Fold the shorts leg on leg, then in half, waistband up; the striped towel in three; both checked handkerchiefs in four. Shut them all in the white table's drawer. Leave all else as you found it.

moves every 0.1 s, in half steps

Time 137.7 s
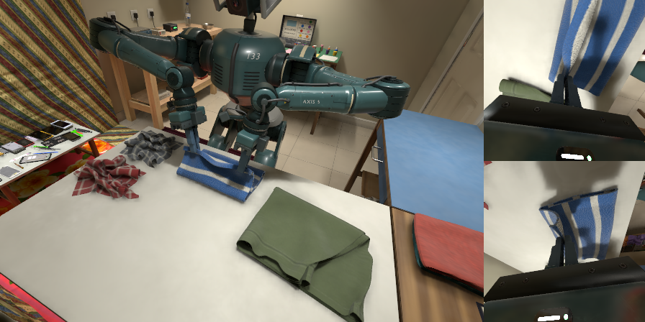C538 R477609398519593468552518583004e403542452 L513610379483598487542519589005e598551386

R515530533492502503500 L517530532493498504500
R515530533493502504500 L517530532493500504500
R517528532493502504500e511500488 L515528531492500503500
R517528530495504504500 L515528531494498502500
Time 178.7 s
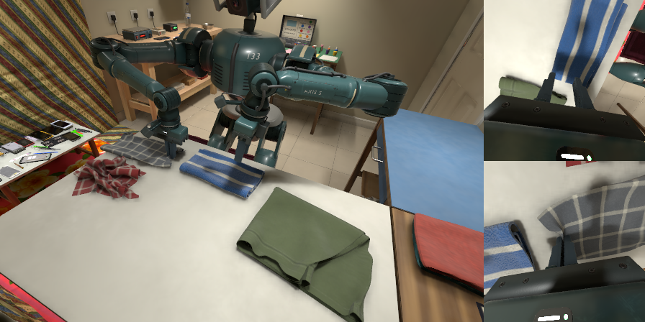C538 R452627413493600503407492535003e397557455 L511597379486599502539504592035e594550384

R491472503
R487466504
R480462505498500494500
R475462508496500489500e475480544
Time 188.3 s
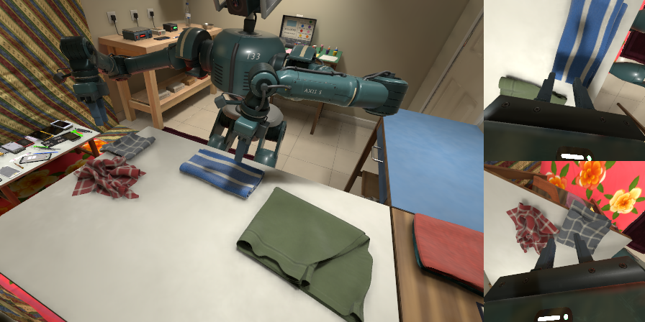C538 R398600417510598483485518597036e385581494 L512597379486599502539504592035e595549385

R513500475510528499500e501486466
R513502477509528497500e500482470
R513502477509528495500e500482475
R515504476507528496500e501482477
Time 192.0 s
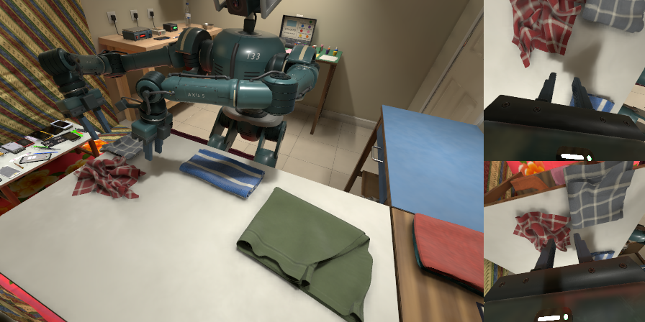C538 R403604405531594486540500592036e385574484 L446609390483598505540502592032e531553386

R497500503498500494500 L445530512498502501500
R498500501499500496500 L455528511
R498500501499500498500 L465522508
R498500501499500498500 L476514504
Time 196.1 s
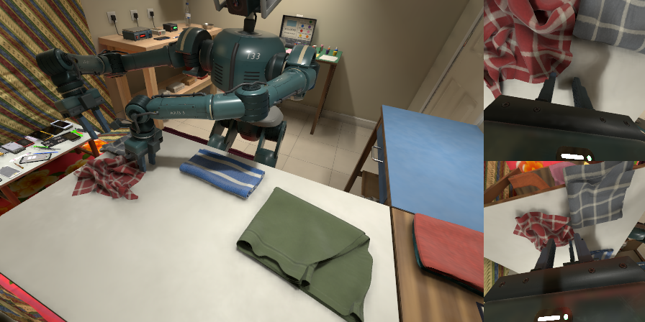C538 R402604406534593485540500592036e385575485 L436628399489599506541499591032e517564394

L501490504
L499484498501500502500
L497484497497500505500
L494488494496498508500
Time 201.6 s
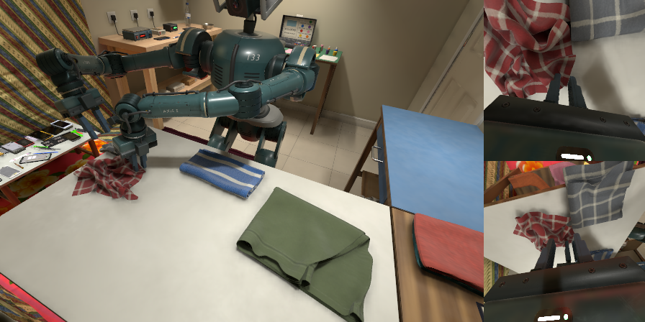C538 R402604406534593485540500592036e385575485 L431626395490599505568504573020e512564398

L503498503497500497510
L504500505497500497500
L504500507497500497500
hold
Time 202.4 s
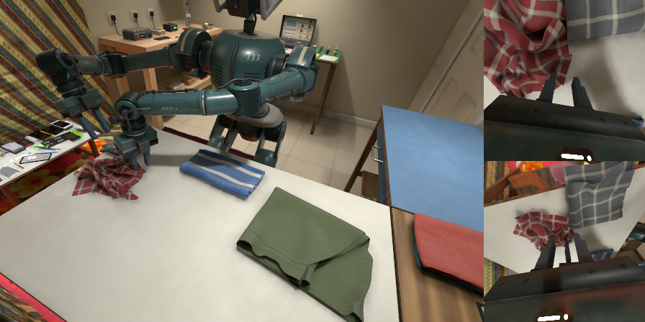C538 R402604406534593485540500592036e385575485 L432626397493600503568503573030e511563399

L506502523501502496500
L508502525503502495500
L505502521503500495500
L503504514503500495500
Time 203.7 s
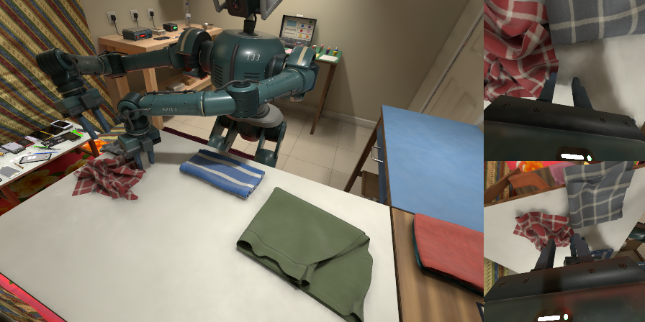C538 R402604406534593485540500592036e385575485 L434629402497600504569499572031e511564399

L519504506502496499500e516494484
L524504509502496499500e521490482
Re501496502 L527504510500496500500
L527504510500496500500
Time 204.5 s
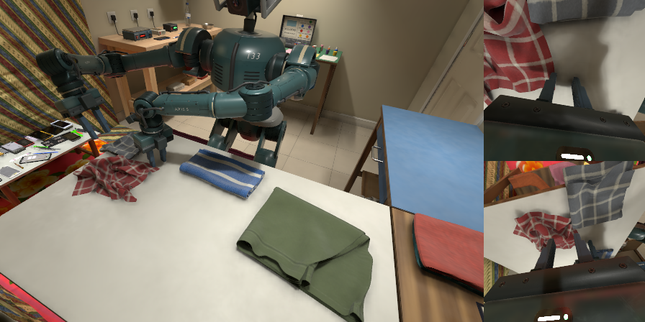C538 R402604406534593485540500592036e385575485 L443629405496600504565500576031e519562392

L523504507
L518504504501498497500
L512504504501498497500e505494496
L507496502
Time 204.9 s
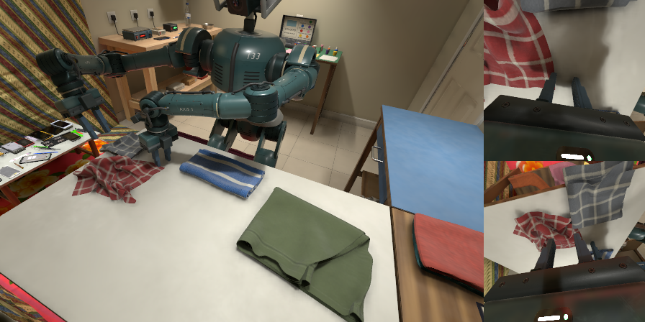C538 R402604406534593485540500592036e385575485 L447629407496600504564499577031e522562390

L504490499
L499486496499500503500
L497486492497500505500
L496490489496500506500
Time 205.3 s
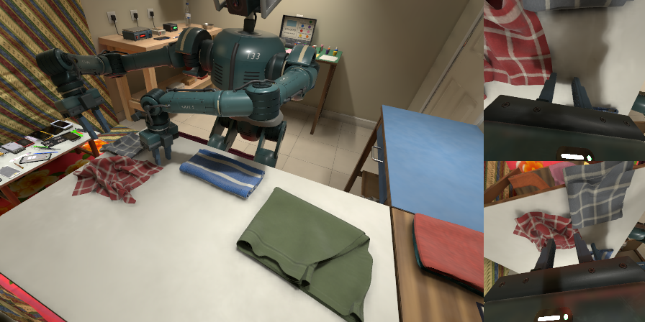C538 R402604406534593485540500592036e385575485 L447627406495600503564501577030e523560389

L497496486497500505500
hold
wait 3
L500500500
L499500498498498501500
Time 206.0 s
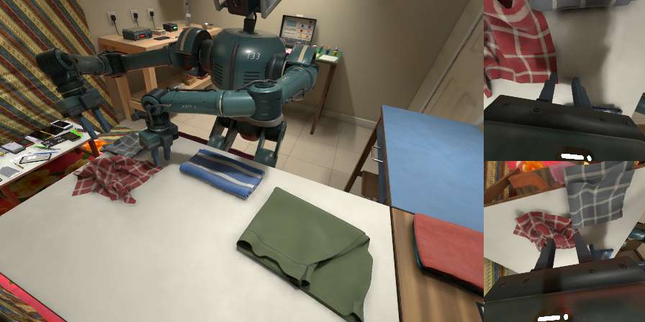C538 R402604406534593485540500592036e385575485 L447626404493600502563503577030e524560389

L496500495500494500500
L495500491501488502500
L492500488503482501500
L491502486503476503500
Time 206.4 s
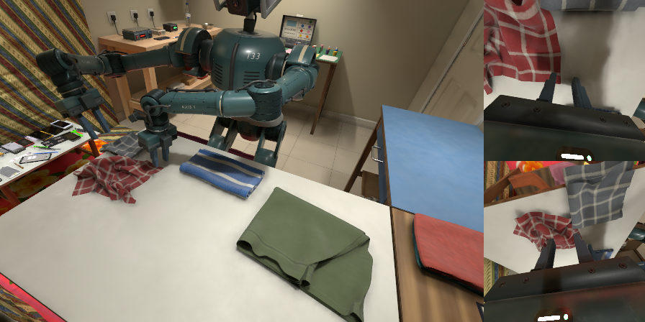C538 R402604406534593485540500592036e385575485 L446626402492600502557503582030e524560389

L490502489503474503500
L494504489501476502500
L496504495501482502500
L499508498501488502500
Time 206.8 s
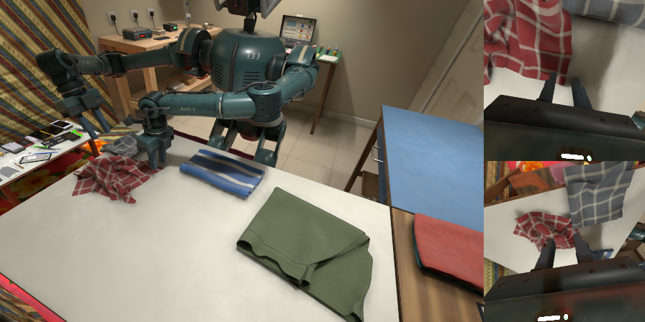C538 R402604406534593485540500592036e385575485 L444627401490599502543503590030e524561389

L499512498
L500514500
L500510500
L500506500
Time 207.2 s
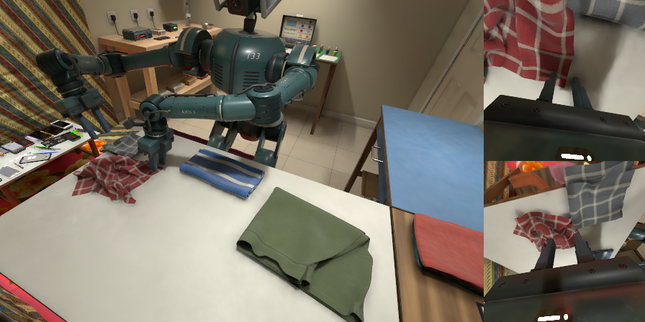C538 R402604406534593485540500592036e385575485 L444629400489599502541503591030e524562389

hold
hold
L500504500502500499496
L499506498
L499506498500500500497
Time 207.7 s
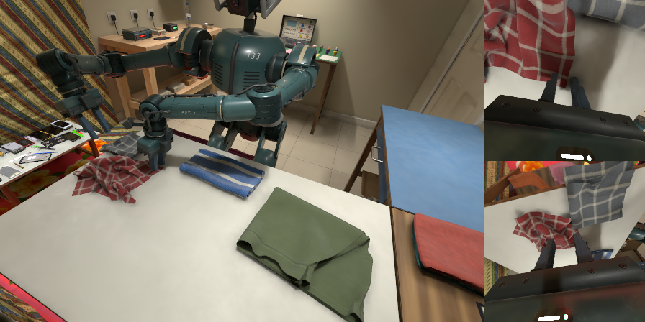C538 R402604406534593485540500592036e385575485 L444629400489599502541503591024e524562389

L499506498500500500496e498494501
L499506498500502500496
L499506498
L499506498500500500497
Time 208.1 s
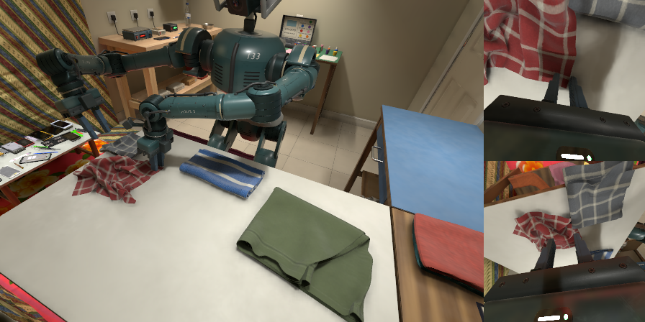C538 R402604406534593485540500592036e385575485 L444629399489599501541504591017e524561389

L499506496
L499506496500500500496
L499506496
L499506496498500501496
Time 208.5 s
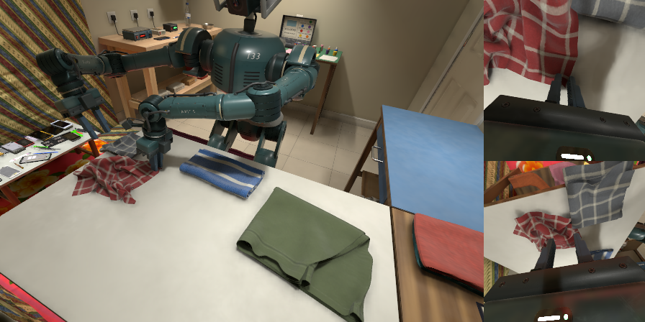C538 R402604406534593485540500592036e385575485 L443629399488599501541504591013e524561389

L498506494
L499506496498500501497
hold
L500506500499500498497
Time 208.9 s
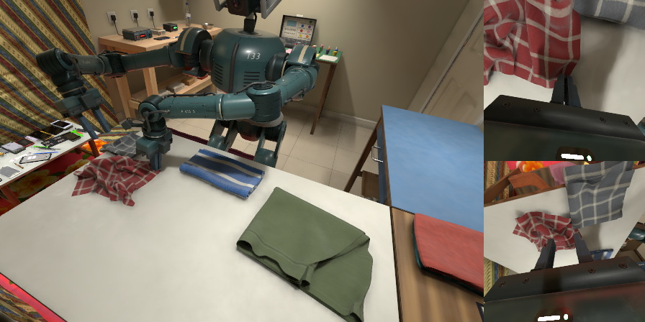C538 R402604406534593485540500592036e385575485 L443629398488599499541506591004e524561389

hold
hold
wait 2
L502500499500500500505
L502494499
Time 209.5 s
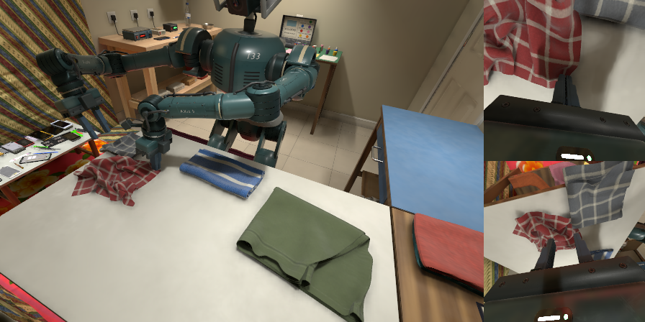C538 R402604406534593485540500592036e385575485 L443629398489599499541505591001e523561389

L503484497
L507476496501500502500
L509474490501500504500
L513478487
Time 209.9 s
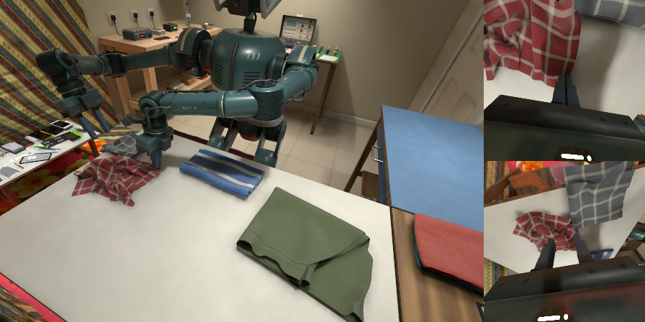C538 R402604406534593485540500592036e385575485 L444625397487599499541506591001e526559388

L514482487503500503500
L516486486
L514490487
L511494490501500502500
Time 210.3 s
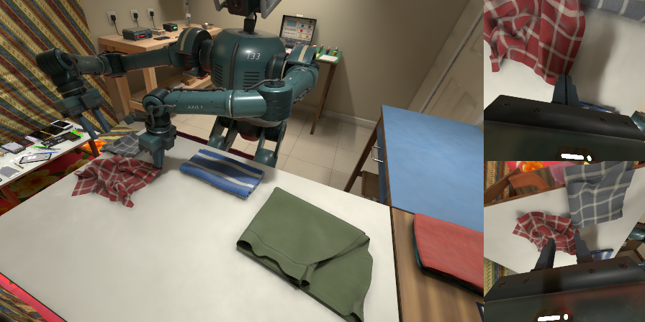C538 R402604406534593485540500592036e385575485 L448622394486599501541505591001e530558386

hold
hold
L500500500
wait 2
L503498497
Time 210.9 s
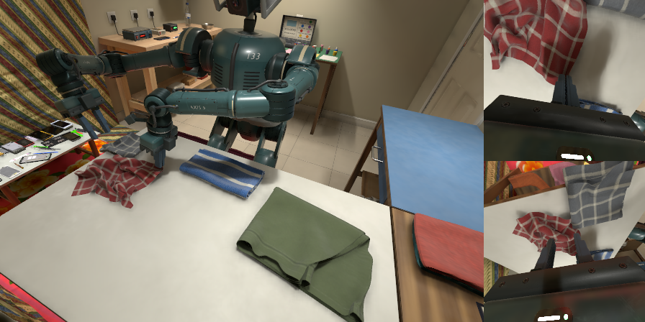C538 R402604406534593485540500592036e385575485 L448621393485599501540505591001e531558385

L508496493
L514494485
L520492478
L530490471
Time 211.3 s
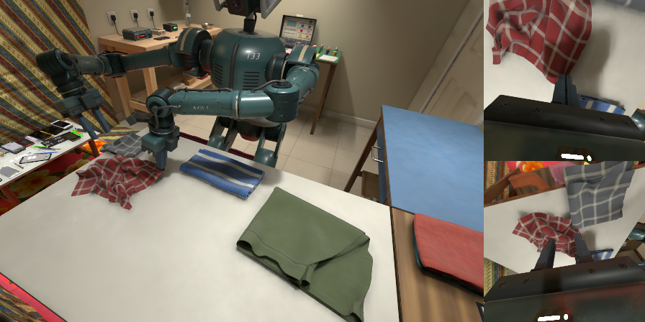C538 R402604406534593485540500592036e385575485 L451620390485599501540505591001e534558384

L535490467e540488487
L540492463
L542494467
L544496468500498500500
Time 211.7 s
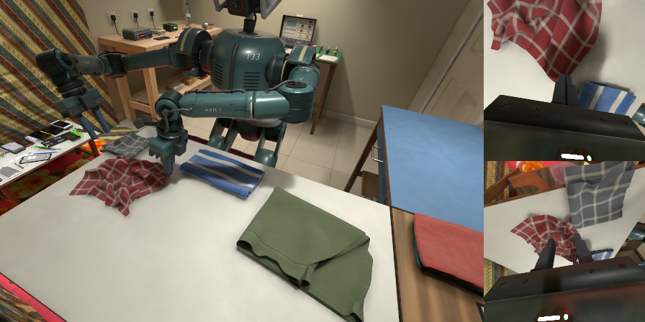C538 R402604406534593485540500592036e385575485 L459618383485599501540505591001e542556381

L545500470501498502500
L545502470501496502500
L545502470
L545502472499498503500
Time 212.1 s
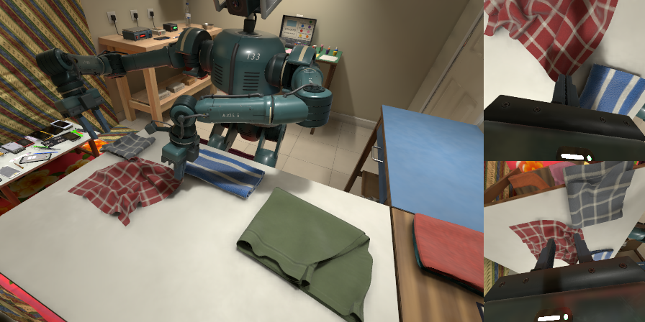C538 R402604406534593485540500592036e385575485 L467618378484599501538505592001e552557379

L546504474499498503500e549498494
L546504474501496502500e549498496
L545504476501496502500e546500497
L538506481e540500499
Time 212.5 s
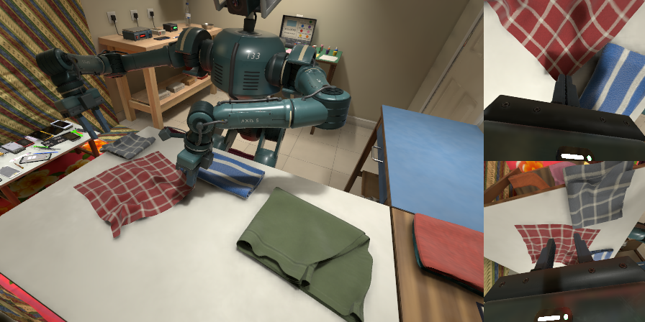C538 R402604406534593485540500592036e385575485 L478619372482598500536506593001e563557378

L531506485500498500500
L520504489
L515502493
hold
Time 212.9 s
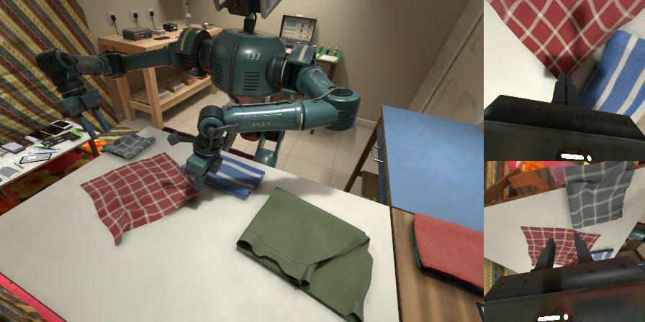C538 R402604406534593485540500592036e385575485 L483620369482598500535506593001e567557378

hold
hold
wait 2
R507500502500502500500
R516500503501504502500
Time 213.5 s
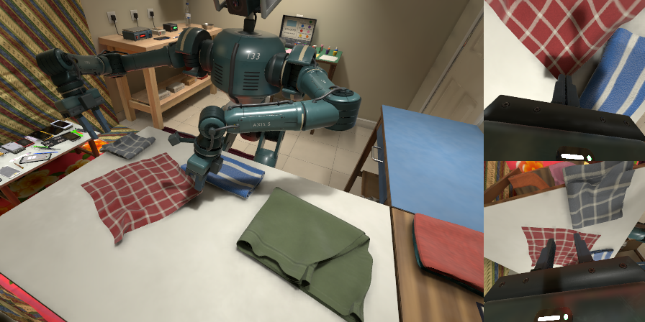C538 R402604406534593485540500592036e385575485 L483620369482598500535506593001e567557378

R532502506501508504500
R546504510504510505497
R560506514504514507500
R566508514505516509500
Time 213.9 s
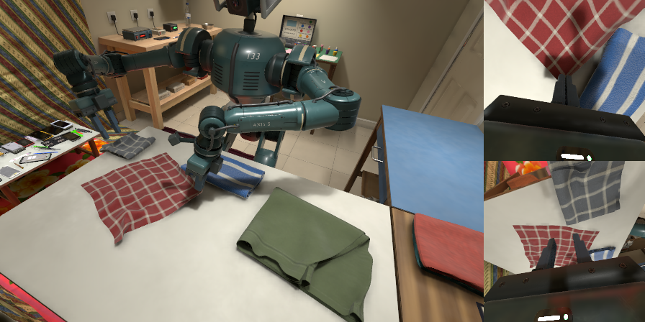C538 R411604408529594485547500588033e385575486 L483620369482598500535506593001e567557378

R570512514505518509500
R570516514505518509500
R568518515506518511500
R566520514506518511497
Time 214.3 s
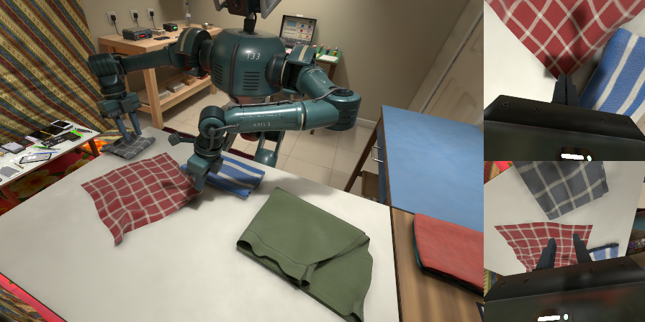C538 R424607410521597485557500582033e386577484 L483620369482598500535506593001e567557378

R564522514505518509500
R562526515505518509500
R558532514505518509500
R555538513506516506500
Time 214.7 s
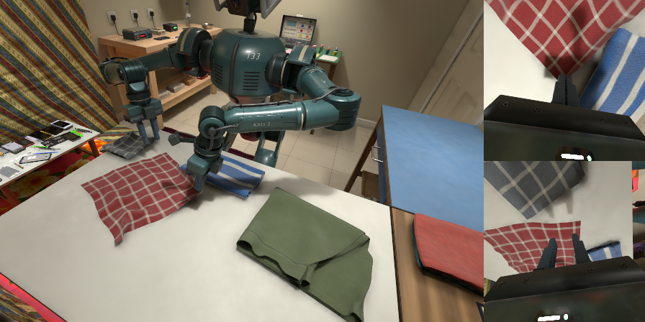C538 R438613413511598486568503573030e388579477 L483620369482598500535506593001e567557378

R548542511506512506500
R537538509504510505500
R525528506503508503500
R516518503
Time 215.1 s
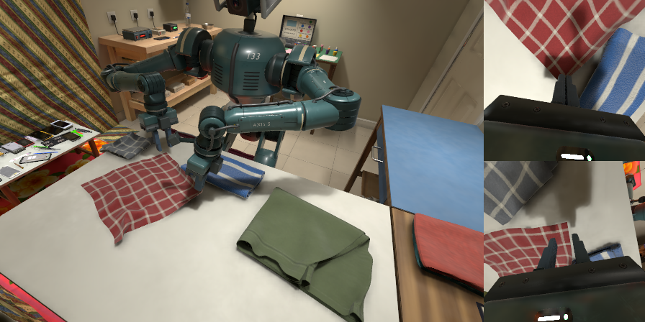C538 R446620415507599489573503568030e391584472 L483620369482598500535506593001e567557378

R507508502
hold
hold
hold
R500504500
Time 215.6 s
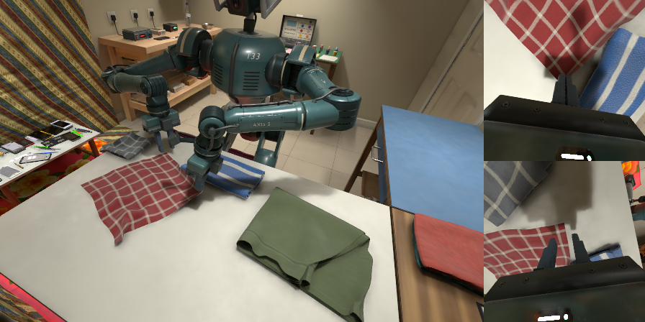C538 R448622415506599489574503567030e392584472 L483620369482598500535506593001e567557378

R500508500501502502500
R500512500
R500516500500502500500
R499518498499504498500
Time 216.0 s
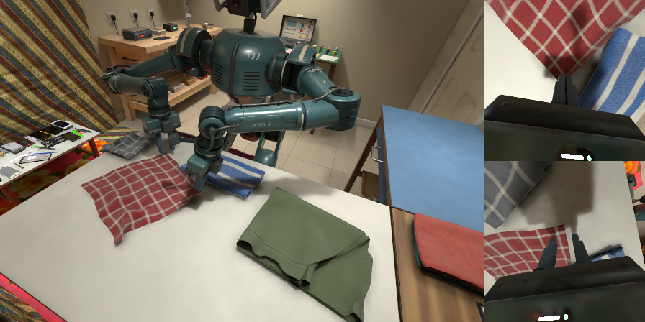C538 R448624415506599489575503567030e392585472 L483620369482598500535506593001e567557378

R499518498
R500516500
R500516500
R500514500
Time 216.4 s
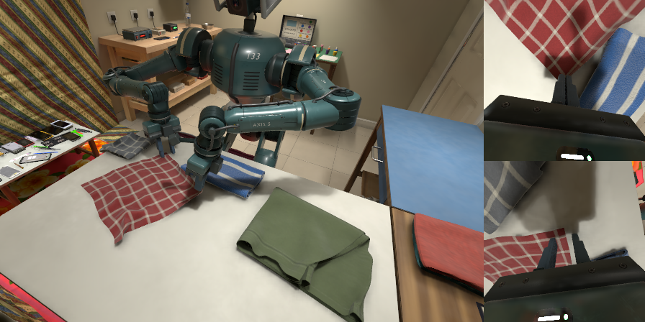C538 R447627415506599489576502565030e392587473 L483620369482598500535506593001e567557378

hold
R500504500
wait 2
R500504500502500499497
R499504498
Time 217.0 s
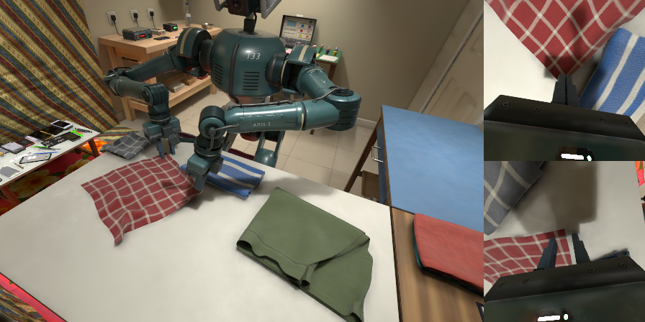C538 R447628415506599489576503565027e392587473 L483620369482598500535506593001e567557378

R497504499500500500496
R497504499500500500496
R497504499
R497504499500500500496
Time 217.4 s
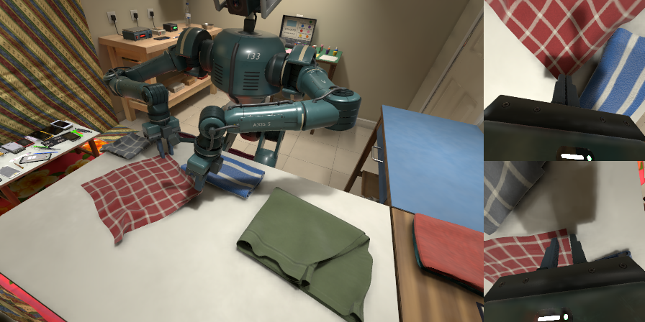C538 R447628415506599489576503565019e392587473 L483620369482598500535506593001e567557378

R497506497
R497506499500500500496
R497504497
R497506497500500500496
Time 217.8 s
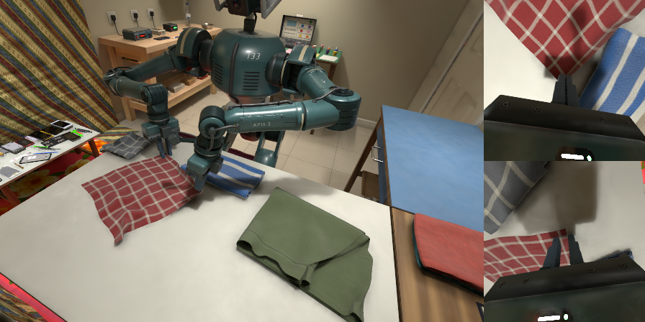C538 R446628414505599489576503565016e392587473 L483620369482598500535506593001e567557378

R497506497
R495506497499502503496
R495506497
R497506499501500502497
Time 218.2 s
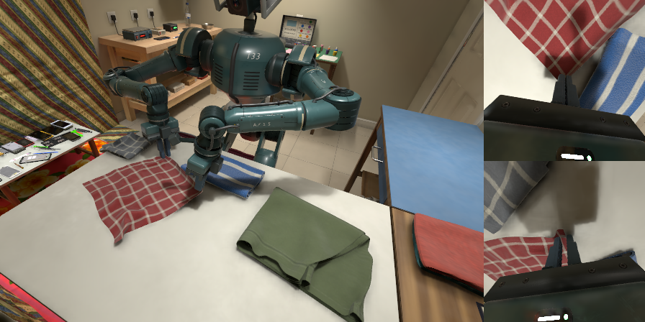C538 R446628414504599488576505565011e392587473 L483620369482598500535506593001e567557378

hold
R497506499500500500497
hold
R500506500
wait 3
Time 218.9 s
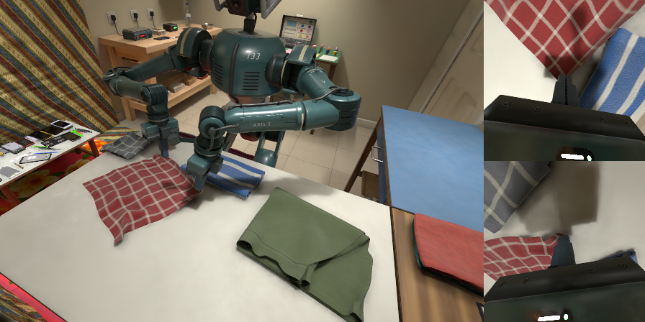C538 R446628414504599488576505565000e392587473 L483620369482598500535506593001e567557378

R500496500
R500488500
R501484497
R501486497502500499510
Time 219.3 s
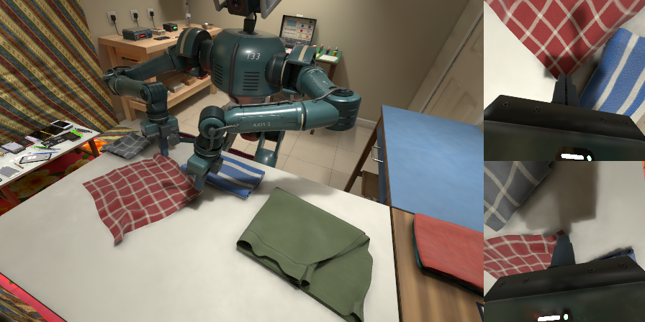C538 R446626413504599488576505565000e392586472 L483620369482598500535506593001e567557378

R499492496504498499500
R494494496504496499518
R492496494504496499500
R490498491504496499509
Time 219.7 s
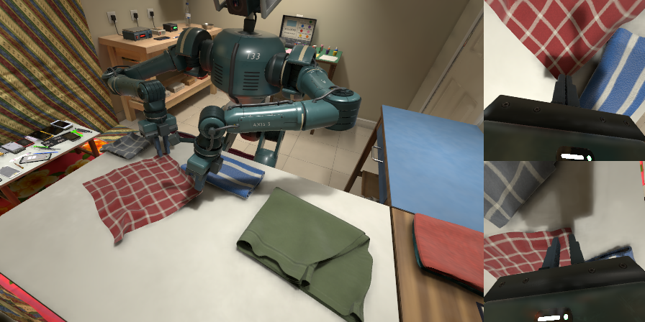C538 R445625413505599490575503567018e392585472 L483620369482598500535506593001e567557378

R490500489504496501500
R488500489504496501500
R492500494
R497500497502498499500
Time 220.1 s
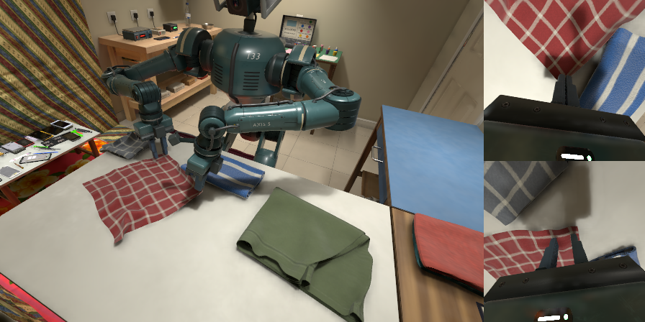C538 R443625411505600493573501568025e392584470 L483620369482598500535506593001e567557378

R500500500
hold
hold
R503500503
R506500504
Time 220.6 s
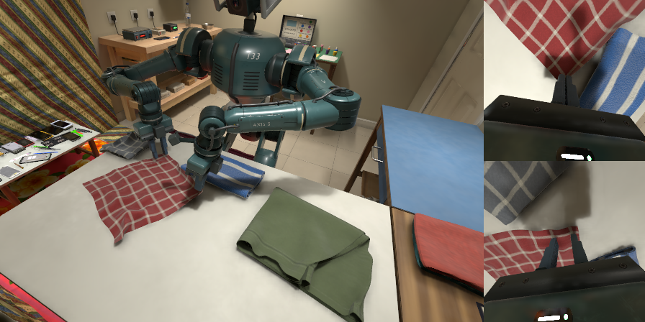C538 R443625411506600494572500569025e393584470 L483620369482598500535506593001e567557378

R507502508
R510504509503500501500
R508508510
R506510506
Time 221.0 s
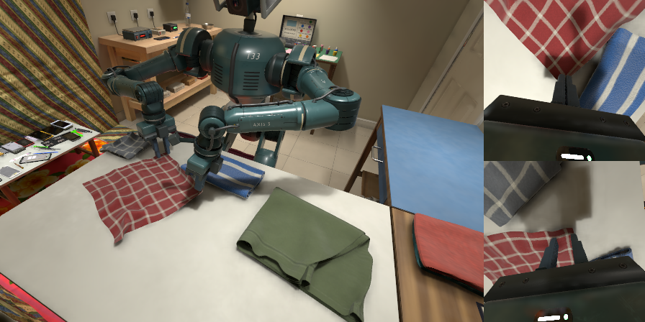C538 R445625413505600495572500569025e393585470 L483620369482598500535506593001e567557378

R503512503
R503514501
R500514500
R500510500
